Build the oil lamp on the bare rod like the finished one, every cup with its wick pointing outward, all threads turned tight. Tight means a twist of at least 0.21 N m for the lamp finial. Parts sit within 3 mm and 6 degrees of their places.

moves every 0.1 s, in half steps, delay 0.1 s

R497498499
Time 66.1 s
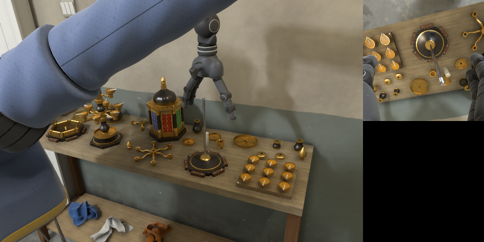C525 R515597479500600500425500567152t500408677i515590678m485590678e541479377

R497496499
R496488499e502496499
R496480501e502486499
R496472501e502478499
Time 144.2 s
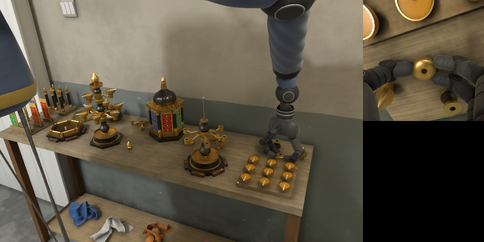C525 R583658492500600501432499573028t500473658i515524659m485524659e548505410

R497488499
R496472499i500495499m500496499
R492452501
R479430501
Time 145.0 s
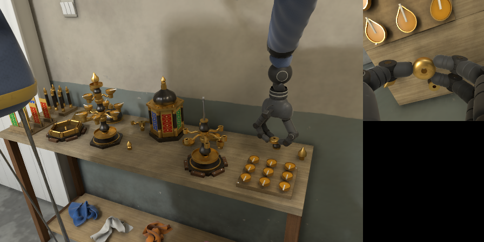C525 R574638492501600501433500574028t500473658i515523660m485523660e553493402

R422416507499504503500
R418418508499504503500
R418418508e504462494
R418420507498504501500e503462501
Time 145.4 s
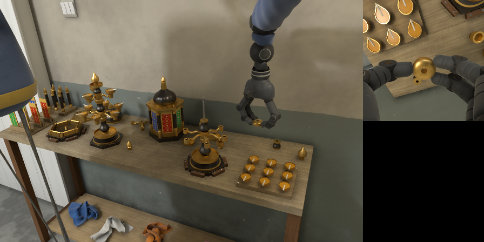C525 R558620494501600501435500576028t500473658i515523660m485523660e555484396

R418418507e502466499
R418420507499504503500e501466502
R416420507499504503500
R417416509499504503500
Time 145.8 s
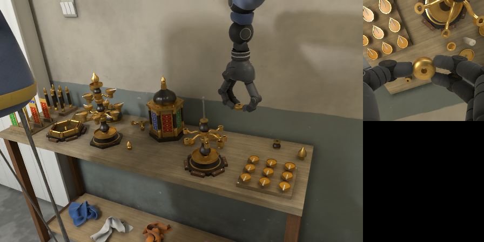C525 R541604495501600501437500577028t500473658i515523660m485523660e556475395

R418424508
R433432508
R447448505e496460518
R468470505e498468511
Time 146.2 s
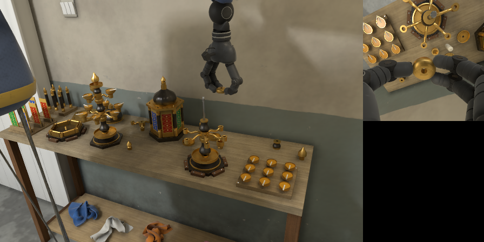C525 R527589496500600501438499578028t500473658i515523660m485523660e556468397

Ri500495498e498488507
hold
R498496501500502500500
hold
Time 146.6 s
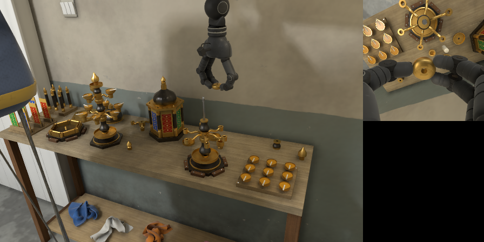C525 R524587497500600501438500578028t500473658i515523660m485523660e555464399

R496496499500500500500
R495496497
R489496493
R483498487
R471498478501500502500
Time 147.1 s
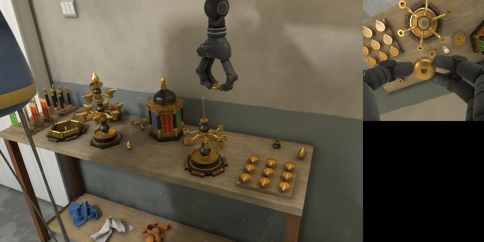C525 R524587496500600501438500578028t500473658i515523660m485523660e555464399

R462498468
R456498464
R456500464499500503500e504502482
R465500472
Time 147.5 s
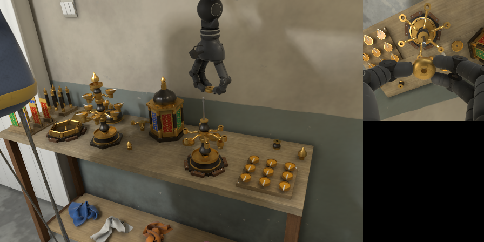C525 R517587490499600501438499578028t500473658i515523660m485523660e556465395

R475500481
R484506491
R492510496
R496512499t500504499i500495497
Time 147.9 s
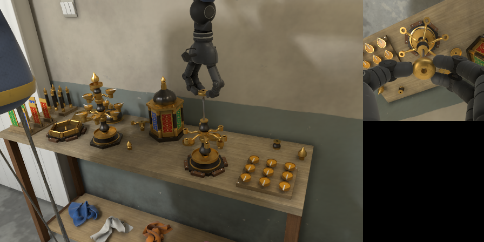C525 R512588486498600501438498578028t500473658i515523660m485523660e556465394

R498510501
R498504501
hold
hold
